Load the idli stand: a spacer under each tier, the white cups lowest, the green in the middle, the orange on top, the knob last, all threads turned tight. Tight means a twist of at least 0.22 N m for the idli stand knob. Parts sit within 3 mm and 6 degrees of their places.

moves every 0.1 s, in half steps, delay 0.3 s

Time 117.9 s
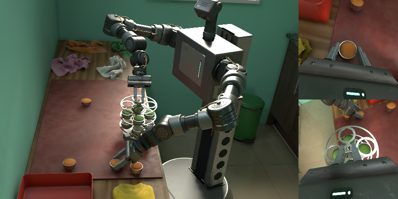C530 R505724628505570429400500493022e465665727 L482761561429570495493500600051e583681546

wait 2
R501500502500500500513 L501488502499504498500
L501474504499508498500
L504444511500518500500
R499496503 L509424524501526502500
R499486503 L521412543500532500500
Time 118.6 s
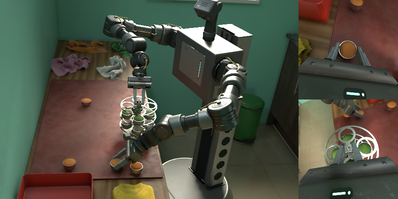C530 R505725629505571429400500493035e465665726 L482759562430571497495500600051e584680546

R499472509 L528410564500536500500
R499456532 L539416579500536500500
R498444556 L541422587500536500500e530452501
R495446570500502500500 L544426588500536500500
R488458571500506500500 L545424590500538500500
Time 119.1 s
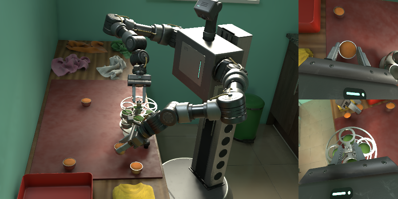C530 R505721631504571430400500493035e465662729 L488740573431571514521500598051e592670544

R473486559500512500500e499478558 L545426590501536497500
R456514547500518500538 L544426588501536497500
R432538545502524499500 L541432591500536500500
R415550551502530499500 L538440595500538500500
R404556558500532500500 L529456598500536500500
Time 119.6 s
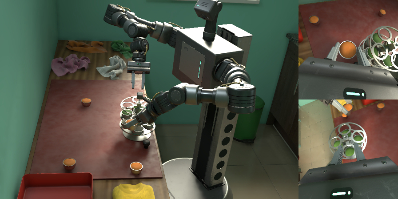C530 R500714646499570429400500501035e465655744 L499722594438571534548500588051e597660545

R402558558500532500500 L516474592502532499500e466470517
R400558559500532500500 L507490574502524499500e464482513
R400558559500534500500 L503500548502516499500
R402558558500534500500 L502502523
R404558558500534500500e504544561
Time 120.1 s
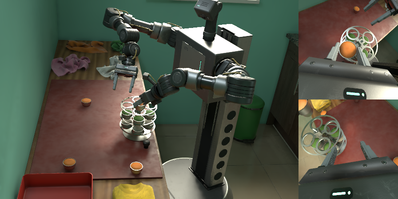C530 R478727659482571432403500526073e462667760 L505713615450571549570500571051e593653548

R403556560501532502500
R403556560501532502500
R401558561500534500500
R405556559500534500500
R409554558500532500500
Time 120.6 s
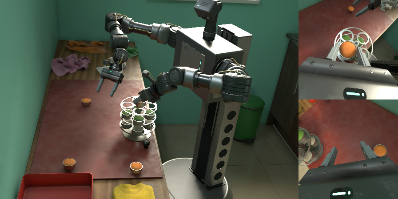C530 R455741673464571439414500551073e463678775 L505713618451571551572500569051e591653549

R421546551500526500500e509526529
R441534537500520500500
R462522525501514502500
R483510511
hold
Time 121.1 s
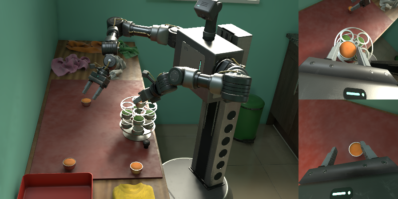C530 R436752685452571449427501569073e465685782 L505713618451571551572500569051e591653549

hold
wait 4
R501498497
hold
hold
hold
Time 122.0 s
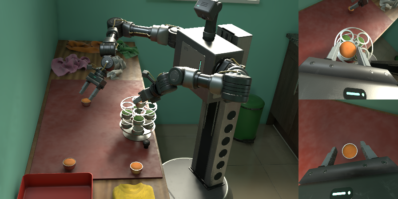C530 R432754688449571451431500572073e465687783 L505713618451571551572500569051e591653549

R501514502
R501530502
R501540504
R501538502
R501524502
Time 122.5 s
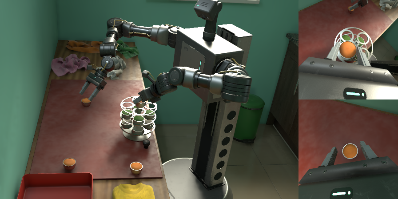C530 R432756687449571451431500572073e465688783 L505713618451571551572500569051e591653549

hold
hold
R500500500498500501470
R500500500
hold
